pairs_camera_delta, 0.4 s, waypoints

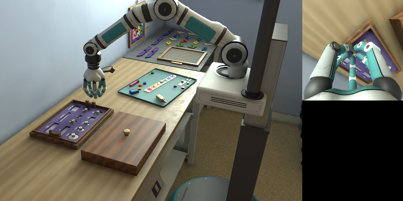R -287 -33 1644, -3 87 49, -46 42 -78, 25, tips 0 -20 147, 19 -6 146, 12 17 146, -12 17 146, -20 -6 147. Base. Camera 866, 4 -88 -48

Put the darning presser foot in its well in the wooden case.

position x=+90 y=-50 z=+55 rotation rx=-0.4 ry=+10.1 rz=+5.2 grip=+1 thumb thumb_x=+0 thumb_y=+0 thumb_z=+0 index index_x=+0 index_y=+0 index_z=+0 middle middle_x=+0 middle_y=+0 middle_z=+0 ring ring_x=+1 ring_y=-1 ring_z=+0 little little_x=+0 little_y=+0 little_z=+0 | base forward=+0 left=+0 turn_left=+0.0
